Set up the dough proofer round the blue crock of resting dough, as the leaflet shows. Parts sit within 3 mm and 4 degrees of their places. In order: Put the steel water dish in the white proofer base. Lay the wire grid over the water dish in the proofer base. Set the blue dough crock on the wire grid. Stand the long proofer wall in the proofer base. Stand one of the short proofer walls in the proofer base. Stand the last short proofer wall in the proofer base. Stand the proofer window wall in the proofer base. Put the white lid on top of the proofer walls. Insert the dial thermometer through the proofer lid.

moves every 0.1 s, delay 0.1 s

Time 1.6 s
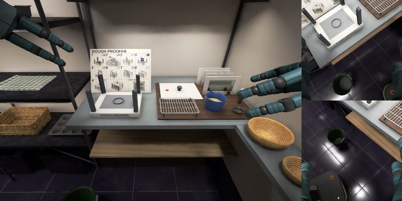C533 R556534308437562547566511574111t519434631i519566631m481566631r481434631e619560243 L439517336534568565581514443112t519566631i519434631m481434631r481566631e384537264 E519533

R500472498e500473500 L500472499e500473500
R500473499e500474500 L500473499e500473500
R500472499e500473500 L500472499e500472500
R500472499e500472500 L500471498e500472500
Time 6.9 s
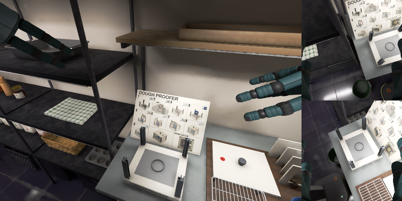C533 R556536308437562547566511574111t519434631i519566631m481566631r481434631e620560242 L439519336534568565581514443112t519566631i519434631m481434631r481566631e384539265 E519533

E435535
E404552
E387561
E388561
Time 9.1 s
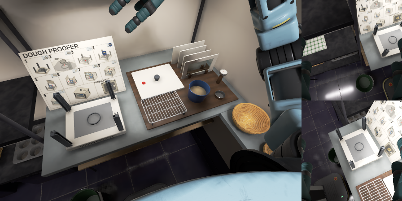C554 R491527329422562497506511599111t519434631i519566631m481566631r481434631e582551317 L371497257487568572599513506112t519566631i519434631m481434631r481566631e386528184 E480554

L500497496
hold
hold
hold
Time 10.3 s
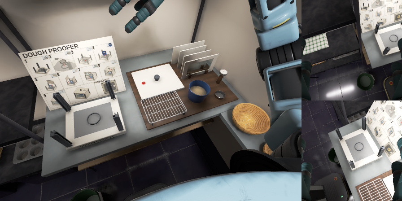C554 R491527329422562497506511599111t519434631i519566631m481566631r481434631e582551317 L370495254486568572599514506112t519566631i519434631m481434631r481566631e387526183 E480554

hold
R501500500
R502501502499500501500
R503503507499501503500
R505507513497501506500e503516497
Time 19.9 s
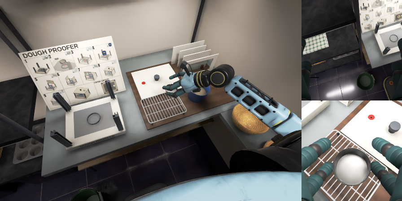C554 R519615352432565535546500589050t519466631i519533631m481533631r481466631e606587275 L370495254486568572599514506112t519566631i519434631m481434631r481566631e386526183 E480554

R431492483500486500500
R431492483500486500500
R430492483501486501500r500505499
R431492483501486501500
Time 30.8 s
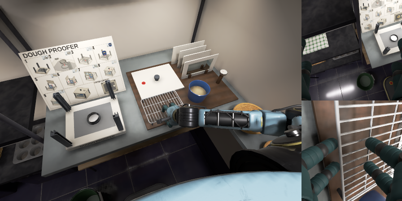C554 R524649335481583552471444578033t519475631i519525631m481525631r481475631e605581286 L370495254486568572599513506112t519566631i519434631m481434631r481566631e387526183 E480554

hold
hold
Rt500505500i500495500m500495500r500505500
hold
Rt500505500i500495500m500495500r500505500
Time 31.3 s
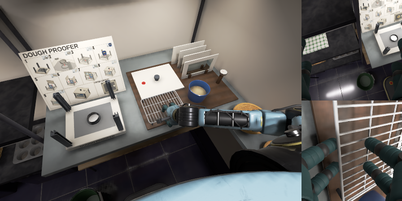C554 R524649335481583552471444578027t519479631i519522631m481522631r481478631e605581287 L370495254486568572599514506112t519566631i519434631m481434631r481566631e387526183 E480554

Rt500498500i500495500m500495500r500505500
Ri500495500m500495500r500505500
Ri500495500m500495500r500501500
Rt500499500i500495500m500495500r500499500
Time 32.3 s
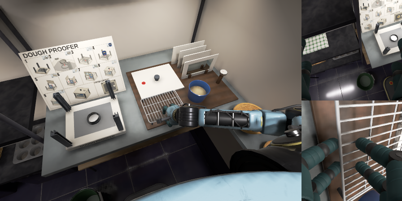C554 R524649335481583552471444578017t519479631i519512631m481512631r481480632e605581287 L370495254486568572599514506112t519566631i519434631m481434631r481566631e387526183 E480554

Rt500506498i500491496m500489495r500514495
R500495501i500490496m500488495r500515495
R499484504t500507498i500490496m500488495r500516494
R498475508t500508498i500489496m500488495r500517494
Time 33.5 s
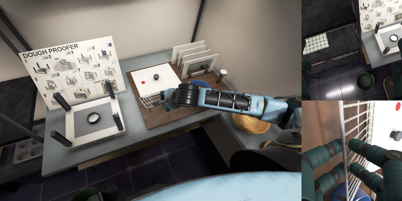C554 R520629347481583552471444578001t519486629i519504628m481504628r481488629e602578294 L370495254486568572599514506112t519566631i519434631m481434631r481566631e386526183 E480554

R493477521500500500500i500492496r500513494
R493473515m500490495
R492470506r500512495
R486470497t500503499m500489494
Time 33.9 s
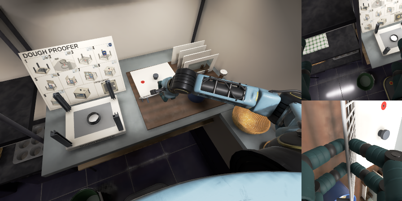C554 R517621354481583552471445578000t519487628i519504628m481505629r481489628e599577297 L370495254486568572599514506112t519566631i519434631m481434631r481566631e387526183 E480554

R474471490501500500500r500510496
R460473486502500501500m500488493e466510520
R449472483503500501500
R443471481503500501500
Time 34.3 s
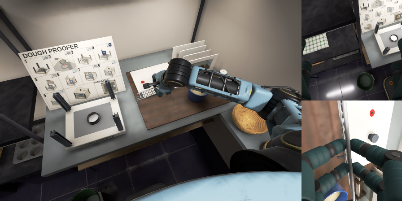C554 R507612351481583553471444578001t519487628i519504628m481506629r481490628e589580303 L370495254486568572599514506112t519566631i519434631m481434631r481566631e386526183 E480554

R441469480504500502500
R440469479505500502500
R440469478505500502500
R440469478506500502500
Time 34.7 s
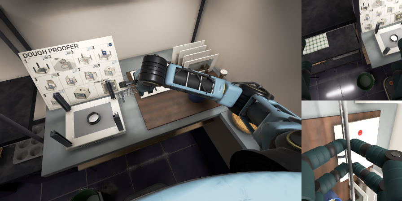C554 R490603345480580556472441576001t519487628i519504628m481506629r481490628e574583308 L370495254486568572599514506112t519566631i519434631m481434631r481566631e387526183 E480554

R441469478506500503500m500487493e436490510
R441470479507500503500
R441470479508500504500
R440472478508500504500
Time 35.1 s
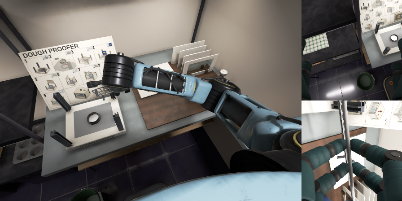C554 R467592338478575562474434571001t519487628i519504628m481505629r481490628e546579312 L370495254486568572599514506112t519566631i519434631m481434631r481566631e387526183 E480554

R439473478509500504500
R440477478510500504500
R443480479510500504500e448479485
R453488482509499504500r500509497
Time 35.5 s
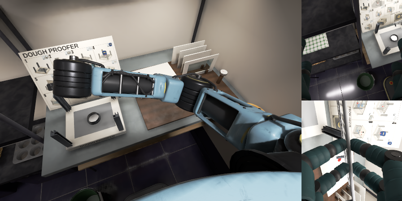C554 R446583331476568569477427564001t519487628i519504628m481505629r481490628e527573308 L370495254486568572599514506112t519566631i519434631m481434631r481566631e387526183 E480554

R466497487507499503500m500487492
R480504492
R491504496
hold
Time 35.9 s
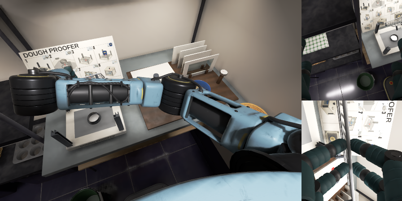C554 R435582327475562574479422559001t519487628i519504628m481505629r481490629e520571305 L370495254486568572599513506112t519566631i519434631m481434631r481566631e388526183 E480554

hold
hold
hold
R502503499500502502500
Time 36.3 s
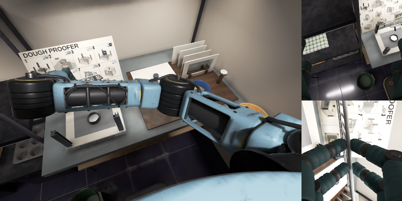C554 R434582327474562574479421558001t519487628i519504628m481505629r481490629e519571305 L370495254486568572599514506112t519566631i519434631m481434631r481566631e387526183 E480554

R502507500499503504500
R502514500499504505500
R502521500499503504500
R502529500m500487492
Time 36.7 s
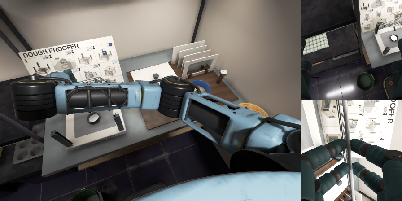C554 R434585327474562574483421559001t519487628i519504628m481505629r481490629e520573304 L370495254486568572599513506112t519566631i519434631m481434631r481566631e387526183 E480554

R501534501
R501539501
R501542501e505513495
R502541501
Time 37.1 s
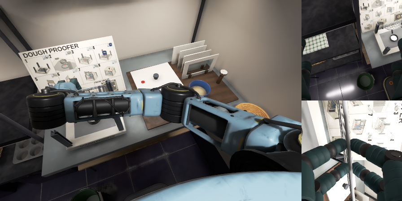C554 R433598328474562574486421560001t519487628i519504628m481505629r481490629e522579302 L370495254486568572599513506112t519566631i519434631m481434631r481566631e387526183 E480554

R502539501
R501535502
R501531503
R500526504
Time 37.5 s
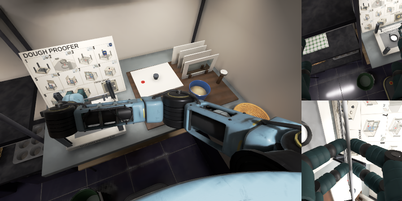C554 R433610329474562574485421560001t519487628i519504628m481505629r481490629e523582301 L370495254486568572599513506112t519566631i519434631m481434631r481566631e387526183 E480554

R500522504t500503498
R499517505i500493496
R500513504500500501500
R502512497t500503499
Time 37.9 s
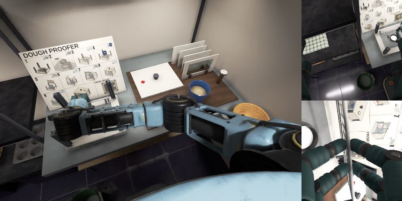C554 R433619331474562574485421560001t519487628i519504628m481505629r481490629e523585299 L370495254486568572599513506112t519566631i519434631m481434631r481566631e387526183 E480554

R506512488m500486492
R509517481500499501500r500508497e506508497
R510522478499498501500
R510527476499498501500i500494497
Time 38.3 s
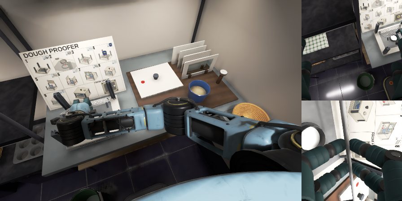C554 R433622328473561574486421560001t519487628i519503628m481505629r481490629e524587298 L370495254486568572599514506112t519566631i519434631m481434631r481566631e387526184 E480554

R511530476500498501500
R510532477500498501500i500495498m500487493
R509531480500498501500t500505498m500488493r500510496
R507528485i500496498
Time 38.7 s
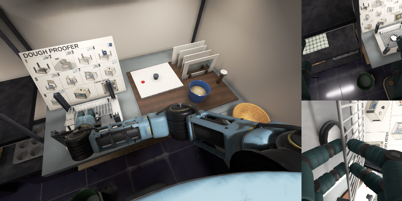C554 R437634319471561574485421560001t519485629i519502627m481504628r481488629e528592295 L370495254486568572599513506112t519566631i519434631m481434631r481566631e387526183 E480554

R505525489499498500500m500489494r500512495
R504520492m500490495
R503515494i500497499e500502498
R502509496t500507497r500513494
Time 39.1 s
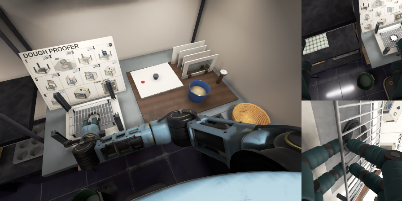C554 R438641316470561573484421560001t519484629i519502627m481504627r481487630e529595293 L370495254486568572599513506112t519566631i519434631m481434631r481566631e387526183 E480554

R501504497499499501500
hold
hold
R500501500500500500500
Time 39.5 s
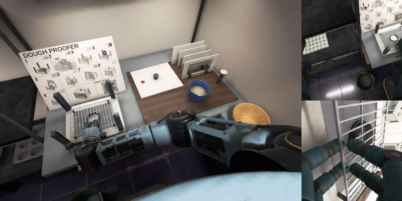C554 R438643315469561573484421559002t518484629i519502627m481504627r481487630e528595292 L370495254486568572599513506112t519566631i519434631m481434631r481566631e387526183 E480554

R500501502502500499500i500498500m500491496r500514493
hold
hold
hold
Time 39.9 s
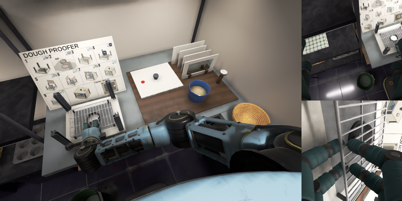C554 R438644316470559575483419557002t518484629i519503627m481504627r481487630e527595292 L370495254486568572599513506112t519566631i519434631m481434631r481566631e387526183 E480554

hold
R501501501501500501500
R501502501502499501500
Rt500508497m500492498r500515493
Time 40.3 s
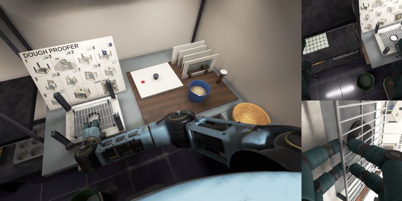C554 R438644316470559575484419556002t518484629i519503627m481504627r481487630e527595292 L370495254486568572599514506112t519566631i519434631m481434631r481566631e387526183 E480554

R501500500501499500500
R501500500
hold
hold
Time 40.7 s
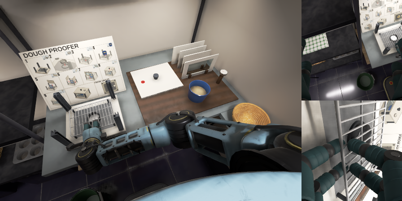C554 R438644316469556577483418554002t518485629i519503628m481504628r481487630e527595292 L370495254486568572599513506112t519566631i519434631m481434631r481566631e387526183 E480554

hold
Rt500505497i500498499m500494497r500512494
Rt500502499i500499500m500498499r500504498
Rt500499500i500501500m500501500r500499500
Rt500497500i500503500m500503500r500497500
Rt500497500i500504501m500504501r500497500
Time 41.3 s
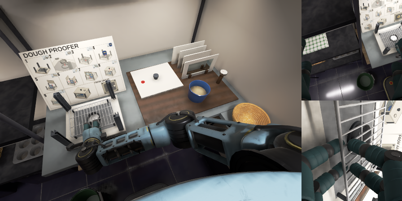C554 R438644316469557576483418554006t518482629i519505627m481506627r481485630e528595292 L370495254486568572599513506112t519566631i519434631m481434631r481566631e387526183 E480554

hold
Rt500501500
Rt500503500i500501500m500501500
hold
hold
Rt500501500
hold
Rt500501500
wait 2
Rt500501499
hold
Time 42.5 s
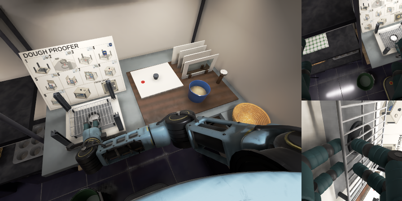C554 R438644316469557576483418555007t518484629i519507628m481509628r481483630e528595292 L370495254486568572599513506112t519566631i519434631m481434631r481566631e387526183 E480554

Rt500501499
hold
hold
Rt500501500
hold
Rt500502500
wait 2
Rt500501500
R502498498
R506494488500501500500
R510487478
R511470478500501501500
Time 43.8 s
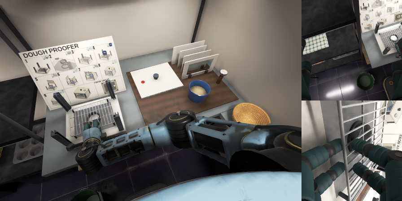C554 R439643314469557576483418555006t518485629i519507628m481509628r481483630e529595291 L370495254486568572599513506112t519566631i519434631m481434631r481566631e387526183 E480554

R512453487499501502500e506494512
R514441501499503503500e509489519
R518437512498505505500e511486522
R522437521498507506500
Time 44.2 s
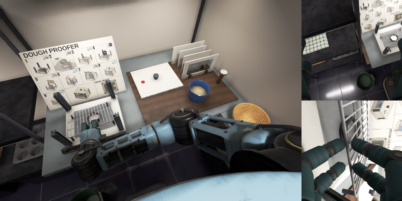C554 R442631310469557576485418556006t518485629i519507628m481509628r481483630e531594295 L370495254486568572599513506112t519566631i519434631m481434631r481566631e387526183 E480554

R526439525497508507500t500498500i500508501m500506501r500498500
R533447530496510509500t500496501i500510502m500509502r500497500
R539457535496512511500i500510502m500509502
R547471539495514514500t500497502i500507502m500506502r500498501e541497514
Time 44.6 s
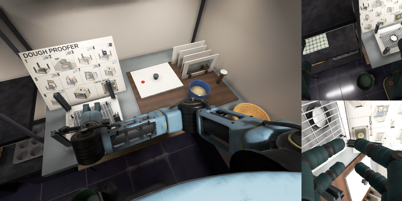C554 R450611317470558576496420560013t518483629i519513629m481513629r481482630e537590302 L370495254486568572599513506112t519566631i519434631m481434631r481566631e387526183 E480554

R552482542495515515500t500498501i500505501m500504501e549499511
R556493542495516516500i500503501e554501506
R559500541495517516500t500499500e557502499
R560505538494517516500e558502494
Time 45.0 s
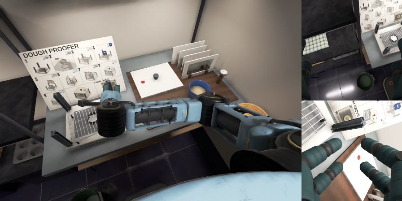C554 R466604331473559576519426564023t518480631i519519631m481519631r481480631e553590306 L370495254487568572599513506112t519566631i519434631m481434631r481566631e387526183 E480554

R561508535494517516500e559500490
R562510532495517516500e559497486
R563512530495517516500e559494483
R564513527495517516500e558490480
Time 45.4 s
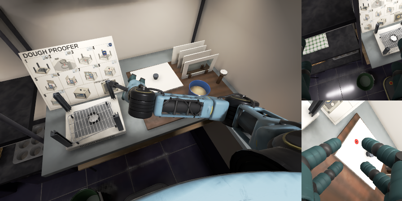C554 R486606344477560577545437563024t518480631i519520631m481520631r481480631e573590303 L370495254487568572599513506112t519566631i519434631m481434631r481566631e387526183 E480554

R565513525495517516500e558484479
R567513521495517516500
R567512519496517516500
R566512515496516516500
